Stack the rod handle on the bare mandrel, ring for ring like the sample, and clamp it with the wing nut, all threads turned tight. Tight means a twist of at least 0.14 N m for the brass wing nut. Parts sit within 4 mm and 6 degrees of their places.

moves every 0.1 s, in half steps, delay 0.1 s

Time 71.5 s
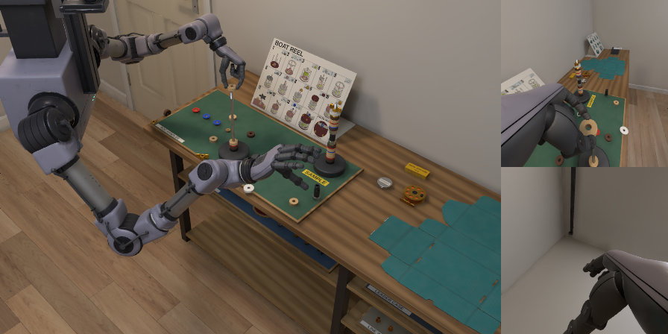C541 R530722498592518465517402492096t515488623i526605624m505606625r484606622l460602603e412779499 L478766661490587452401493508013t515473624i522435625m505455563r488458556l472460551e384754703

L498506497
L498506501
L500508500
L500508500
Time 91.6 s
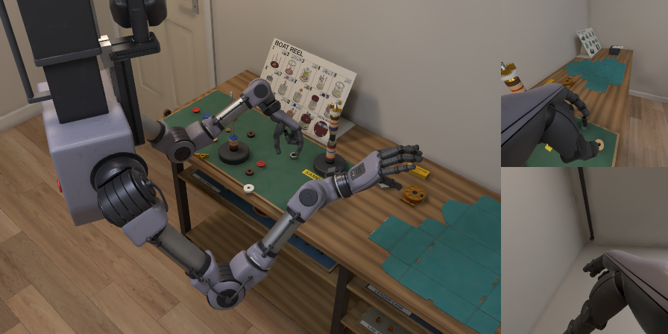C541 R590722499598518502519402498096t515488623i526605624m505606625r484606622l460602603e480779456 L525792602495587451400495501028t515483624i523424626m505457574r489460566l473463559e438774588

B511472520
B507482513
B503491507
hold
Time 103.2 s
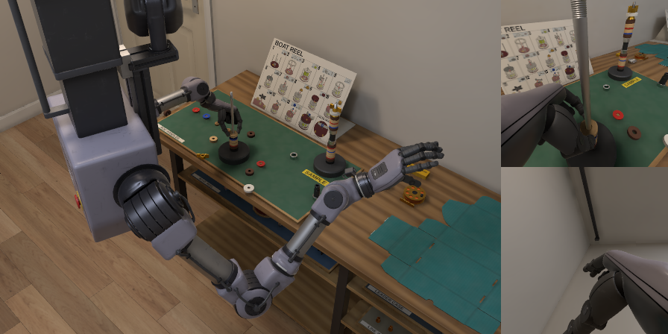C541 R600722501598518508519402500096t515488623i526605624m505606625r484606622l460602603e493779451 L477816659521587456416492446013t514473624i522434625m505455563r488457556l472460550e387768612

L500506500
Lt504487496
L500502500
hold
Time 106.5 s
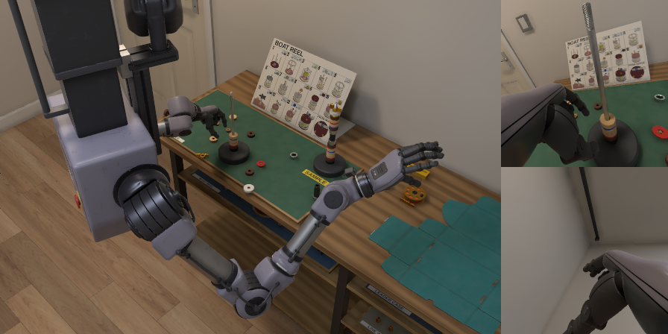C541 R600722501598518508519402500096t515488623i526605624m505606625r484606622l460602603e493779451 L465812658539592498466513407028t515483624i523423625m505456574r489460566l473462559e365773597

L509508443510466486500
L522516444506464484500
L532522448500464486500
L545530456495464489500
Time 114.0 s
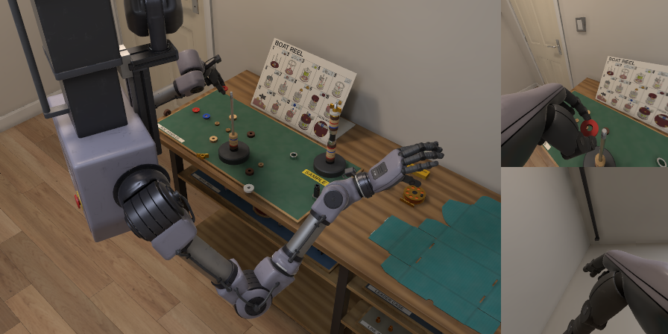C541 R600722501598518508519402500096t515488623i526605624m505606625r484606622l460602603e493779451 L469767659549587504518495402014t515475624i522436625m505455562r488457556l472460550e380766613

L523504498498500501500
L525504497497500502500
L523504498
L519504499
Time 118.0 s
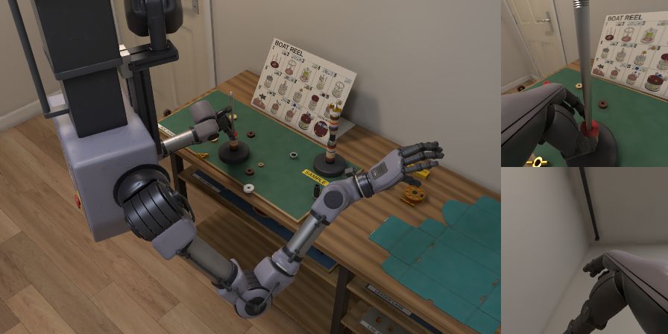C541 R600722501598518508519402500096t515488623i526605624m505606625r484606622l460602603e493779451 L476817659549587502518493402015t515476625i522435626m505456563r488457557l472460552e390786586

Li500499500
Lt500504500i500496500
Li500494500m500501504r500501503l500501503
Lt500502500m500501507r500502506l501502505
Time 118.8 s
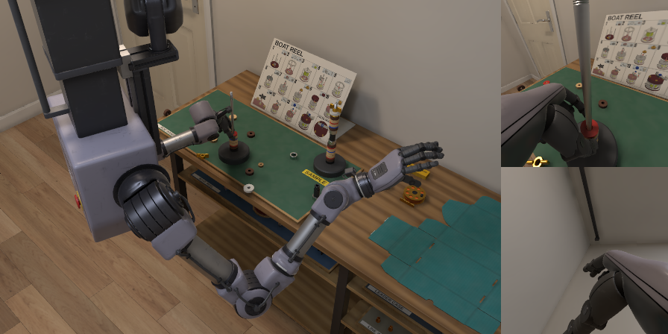C541 R600722501598518508519402500096t515488623i526605624m505606625r484606622l460602603e493779451 L476817659549587502518493402022t515480625i523428626m505457572r489460564l473462558e390786586

L454490500l500500501
L446488496
L453492484
L470502467501502502500
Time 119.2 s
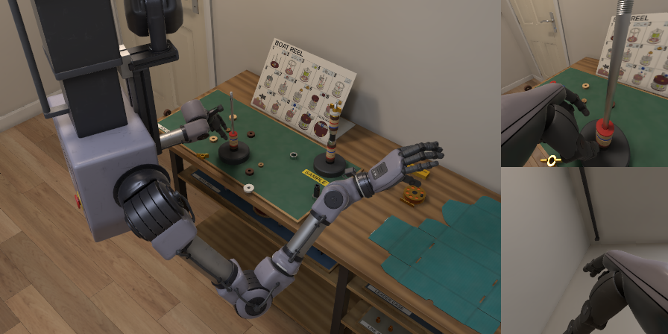C541 R600722501598518509519402500096t515488623i526605624m505606625r484606622l460602603e493779451 L467815658549587503518493402028t515484625i523423626m505457574r489460566l473462559e378783589

L492516447501506502500
L515530434500508500500
L539540427499508498500
L557542428500510497500
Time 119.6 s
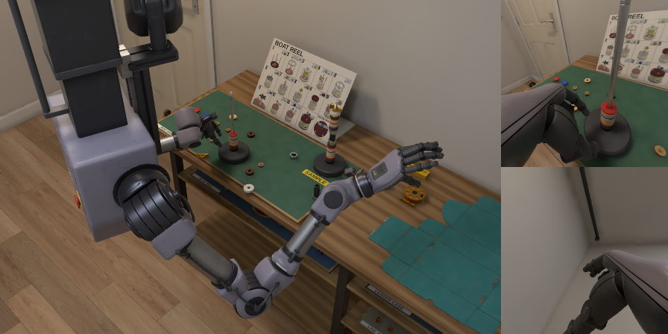C541 R600722501598518508519402500096t515488623i526605624m505606625r484606622l460602603e493779451 L464818648549587501515493401028t515484625i523423626m505457574r489460566l473462559e374785581

L567540436502510499500
L564536448502508499500
L555530459502508499500
L538520471
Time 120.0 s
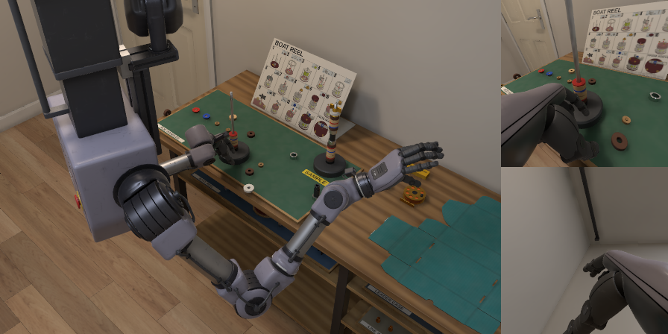C541 R600722501598518508518402500096t515488623i526605624m505606625r484606622l460602603e493779451 L477827634550587499508494401028t515484625i523423626m505457574r489460566l473462559e388793563

L525514480500504500500
L515508490
hold
hold
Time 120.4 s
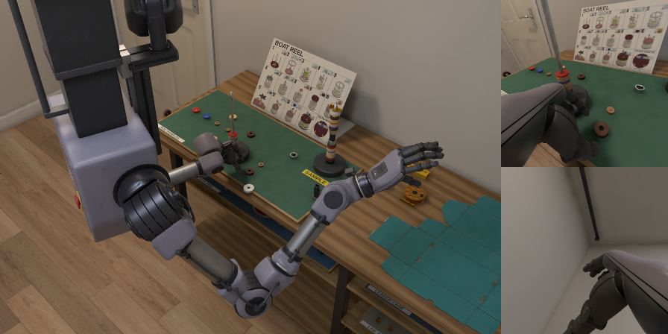C541 R600722501598518508519402500096t515488623i526605624m505606625r484606622l460602603e493779451 L484830629550587497505494400028t515484625i523423626m505457574r489460566l473462559e394794558

hold
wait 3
L498500501
hold
hold
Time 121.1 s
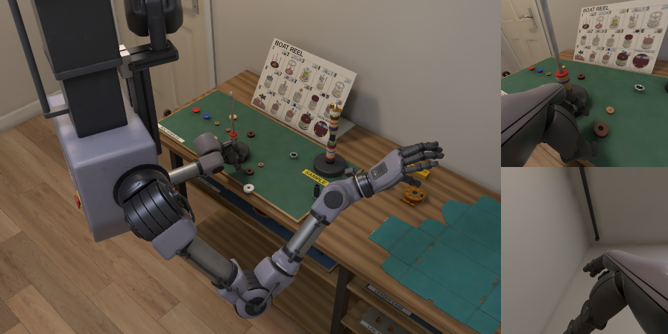C541 R600722501598518508519402500096t515488623i526605624m505606625r484606622l460602603e493779451 L484830630550587497505494400028t515484625i523423626m505457574r489460566l473462559e394794558

hold
L507502503
L513504505
L524510510
L531518513
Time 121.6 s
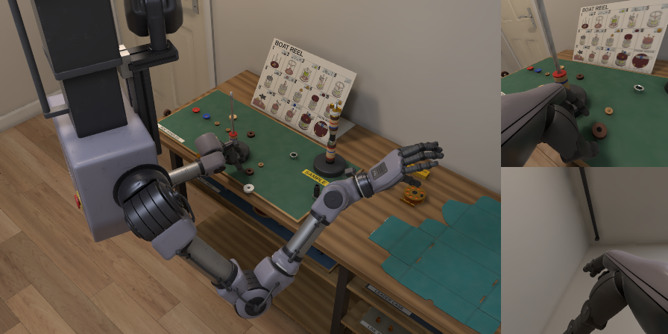C541 R600722501598518508519402500096t515488623i526605624m505606625r484606622l460602603e493779451 L485831630550587497505494400028t515484625i523423626m505457574r489460566l473462559e396794558

L530524511
L519530506
L509530503
L503524500t500497500i500502500
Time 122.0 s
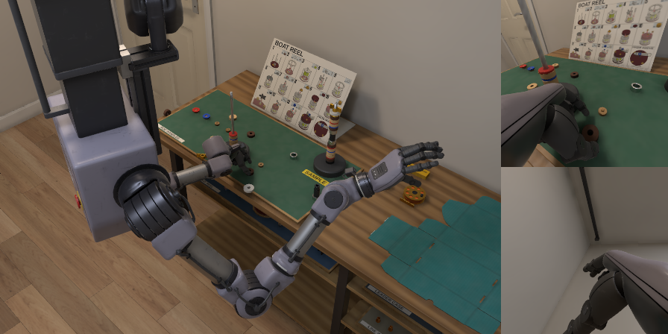C541 R600722501598518508519402500096t515488623i526605624m505606625r484606622l460602603e493779451 L491836632549587497505494400028t515484625i523423626m505457574r489460566l473462559e401793560

L500516500
L500510500t500492499i499507499m500500499r500500499l500500499
L500506500501500502500t500499500i500501500m500500501r500500501l500501500
Li500500501m500500501r500500501
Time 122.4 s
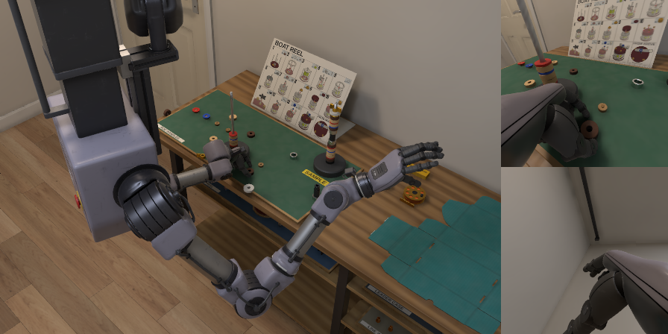C541 R600722501598518508519402500096t515488623i526605624m505606625r484606622l460602603e493779451 L491839633550587497505494400023t515480624i523426625m505457574r489460566l473462559e402793560

L500500500500500500500i500498500l500500501
Lt500499500i500502500
Lt500495500i500506500
hold
Lt500495500i500506500
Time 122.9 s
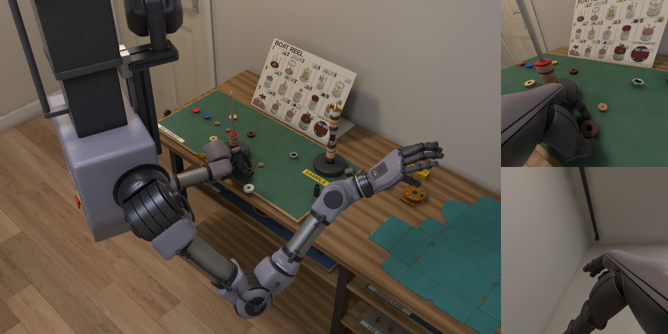C541 R600722501598518508519402500096t515488623i526605624m505606625r484606622l460602603e493779451 L491839633549587498505495400020t515478624i523429626m505457574r489460566l473462560e402793560

Lt500496500i500506500
Lt499496500i499506500
Lt500495499i500505498m500500499r500500499l500500499
Lt500490497i499510496m500500497r500500497l500500497
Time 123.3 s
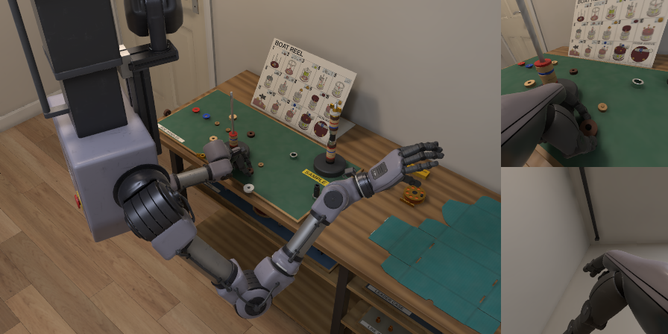C541 R600722501598518508519402500096t515488623i526605624m505606625r484606622l460602603e493779451 L491839633549587498505495400014t515475625i522434626m505457574r489460566l473462560e402793560

Lt501485496i499514495
Li499513496m500500497r500500497l500500497
Lt502485496i499513496m500500497r500500497
Lm500500497r500500497l500500498
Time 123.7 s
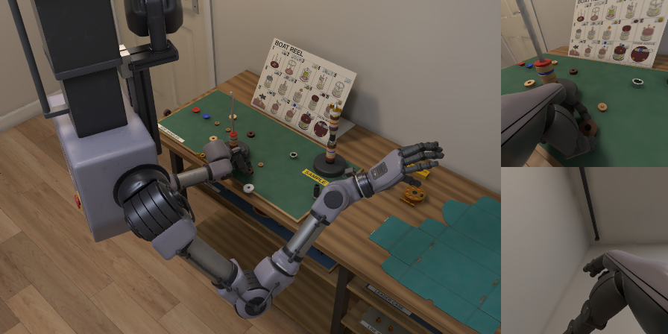C541 R600722501598518508519402500096t515488623i526605624m505606625r484606622l460602603e493779451 L491839633549587498505495400013t514474624i522435625m505457571r489460563l473462557e402793560

Lm500500497r500500497l500500498
Lt502491498i499509497m500500497r500500497l500500498
L500496500t502494499i500506499m500500497l500499498
L499486498r500499498
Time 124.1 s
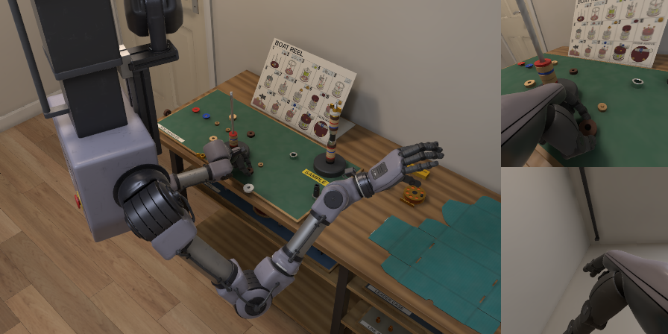C541 R600722501598518508519402500096t515488623i526605624m505606625r484606622l460602603e493779451 L491839633549587498505495400013t515474624i522435625m505457568r489460560l473462554e402793560

L500468500m500499498l500499499
L505444504501504502500t501494499m500499499r500498500l500499499
L515422511502508506500
L529406521502518513500
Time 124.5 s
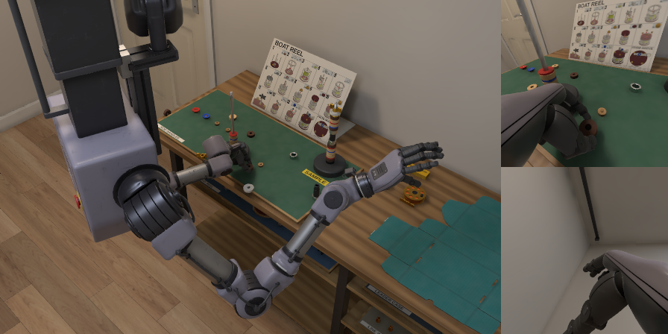C541 R600722501598518508519402500096t515488623i526605624m505606625r484606622l460602603e493779451 L491833633549587498504495400014t515474624i522434626m505456565r488458558l473461552e402793560

L538400530503526518500
L541400535504530519500
L538404537502534520500
L533406540501534519500
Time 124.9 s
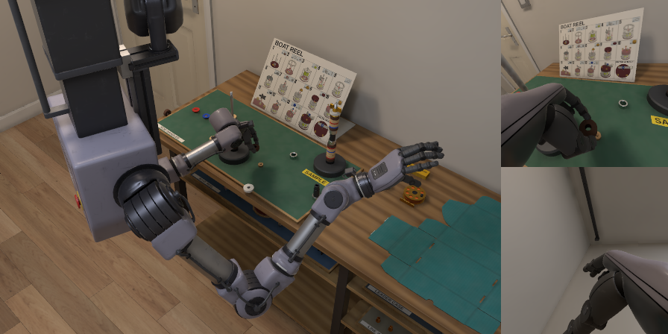C541 R600722501598518508518402500096t515488623i526605624m505606625r484606622l460602603e493779451 L498812638538592492488497401014t515475624i522435626m505456565r488457558l472461552e412790570

L525412543500534514500
L516412547500536510500
L502416552497538507500
L487418558497538502500
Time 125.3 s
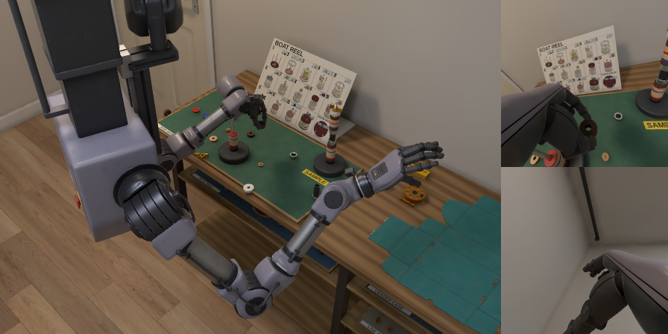C541 R600722501598518508518402500096t515488623i526605624m505606625r484606622l460602603e493779451 L503793647524596485463494407014t515475624i522435626m505456565r488457558l472461552e422781587

L473422563495536496500t501491498i499508497
L458426566491536491500t501490498i499509497r500500499
L444432563492534489500t501488497i499510497m500500499r500500498l500499499
L431436558490534485500t502487497i499512497
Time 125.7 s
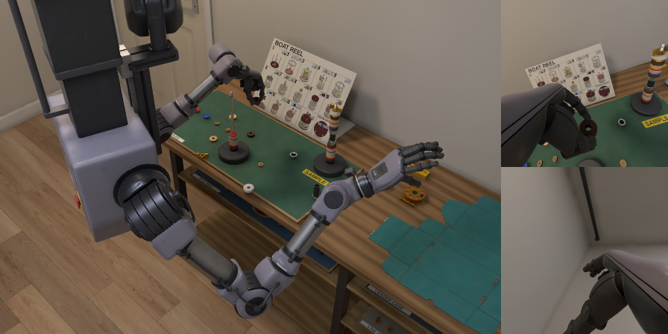C541 R600722501598518509519402500096t515488623i526605624m505606625r484606622l460602603e493779451 L498776659519595475438492422014t515474624i522435625m505456565r488457558l472461552e415768609

L422448549489532484500t503486496i499513496m500499499
L421466533487526485500t503486497i499514496m500499499
L430482515486522488500
L446496496489516491500
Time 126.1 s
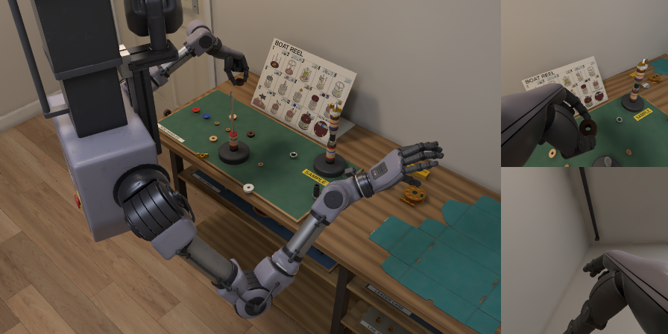C541 R600722501598518509519402500096t515488623i526605624m505606625r484606622l460602603e493779450 L484765669521591465423494437013t515474624i522435626m505455563r488457556l472460551e392751625

L467504484493510493500
L489508481495504496500t502490498i499510497
L501506484t502492498i499508497
Lt502494498i499506498
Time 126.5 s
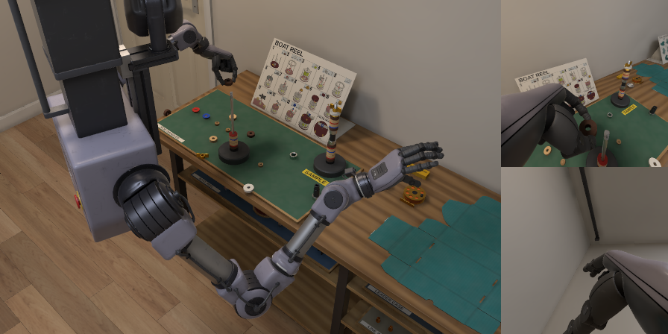C541 R600722501598519509519402500096t515488623i526605624m505606625r484606622l460602603e493779451 L474765667523587457416495446014t515474624i522435626m505455563r488457556l472460551e378741628

Lt502493499m500501501r500500501l500500501
L500502500
Lm500501502l500501501
hold
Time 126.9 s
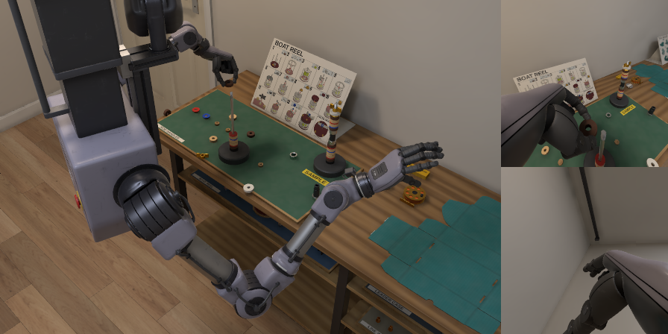C541 R600722501598518508519402500096t515488623i526605624m505606625r484606622l460602603e493779451 L475765666523587456416495446014t515475624i522435625m505455564r488457557l472460552e378741628

hold
L501500494
L505502487500500503500
L508504480
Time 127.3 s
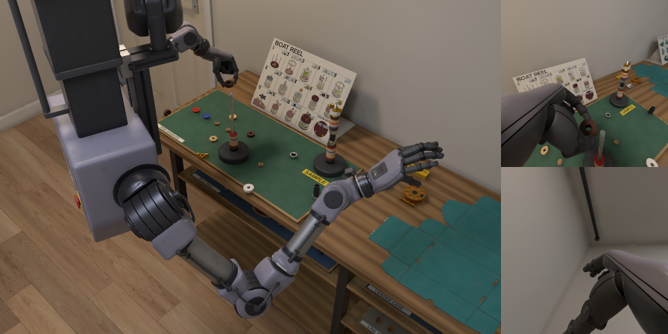C541 R600722501598518508519402500096t515488623i526605624m505606625r484606622l460602603e493779451 L475765665522587456416494446014t515475625i522435625m505456565r488457557l472461552e377741628

L509504474498500504500
L507504475499500506500
L506504481
L505506489498500501500
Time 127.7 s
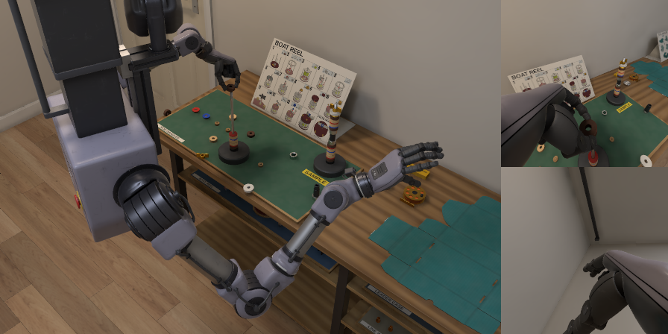C541 R600722501598518508519402500096t515488623i526605624m505606625r484606622l460602603e493779451 L477766660520587456416491446014t515475625i522435625m505456565r488457557l472461552e378743627

L502506496
L500506500
L500506500
L500508500
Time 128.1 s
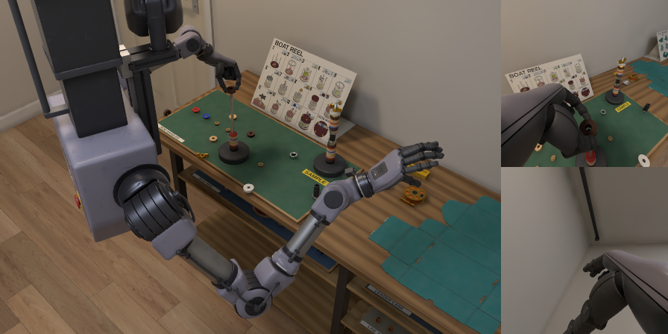C541 R600722501598518508519402500096t515488623i526605624m505606625r484606622l460602603e493779451 L477767659520587455416491446014t515475625i522435625m505456565r488457557l472461552e379745627

L500508500
L500510500
L500512500
L500518500
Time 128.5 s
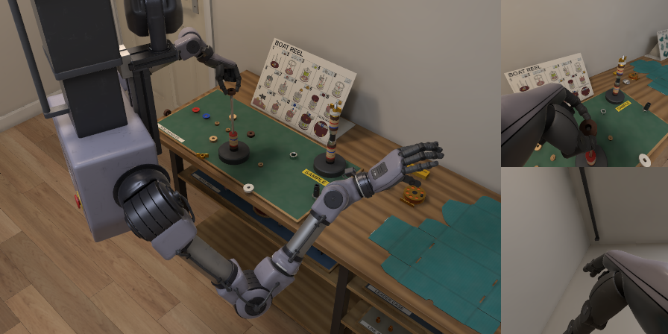C541 R600722501598518508519402500096t515488623i526605624m505606625r484606622l460602603e493779451 L477769659520587455416491446014t515475625i522435625m505456565r488457557l472461552e379745626

L500524500
L500536500
L500546500
L500558500
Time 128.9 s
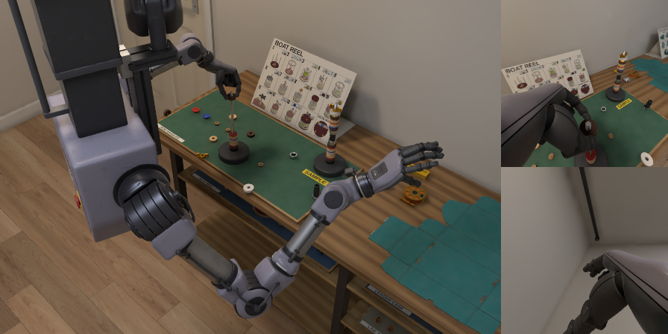C541 R600722501598518508519402500096t515488623i526605624m505606625r484606622l460602603e493779451 L477775659520587455416491446014t515475625i522435625m505456565r488457557l472461552e379748625

L500570500
L500580500
L500588500t501492498r500501501
L500588500
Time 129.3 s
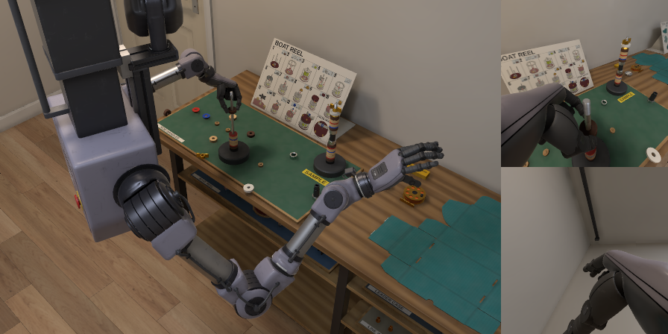C541 R600722501598518508519402500096t515488623i526605624m505606625r484606622l460602603e493779451 L477791659519587455416491446014t515475625i522435625m505456565r488458557l472461552e381756621

L500582500t501491498
L500566500t501490498i499509498m500499499r500499499
L500552500t501489497i499510497m500499498l500499499
L500538500i499509498r500499498
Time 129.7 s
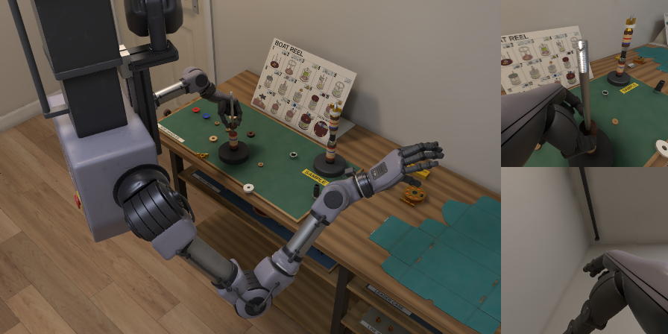C541 R600722501598518508519402500096t515488623i526605624m505606625r484606622l460602603e493779451 L477807659520587455416491446014t515474624i522435626m505455564r488458557l472461552e385764615

L500528500t502493499i500506499r500500499
L500518500m500500501
L501512502t502494499r500500501l500501501
L501506502m500501501
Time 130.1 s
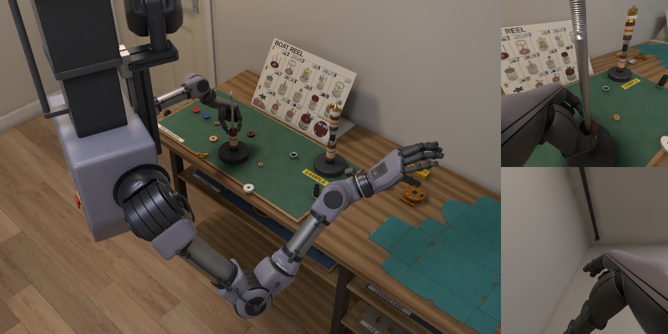C541 R600722501598518508519402500096t515488623i526605624m505606625r484606622l460602603e493779451 L477813659520587455416491446014t515474624i522434626m505455564r488457556l472460551e386766613

L500504500
L500502500
hold
hold
